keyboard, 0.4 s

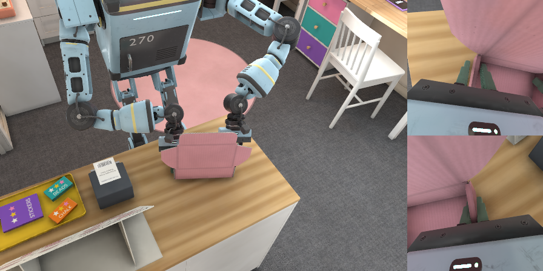R -33 1009 677, 6 77 -64, -100 1 -9, 9. L 179 966 697, 5 79 -61, -100 0 -8, 24. Base. Camera 1034, 5 77 64, 100 -7 0

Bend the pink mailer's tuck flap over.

R> d9 r1 s20 q6 x2 L> a11 r82 w20 i8 e16 l8 z3
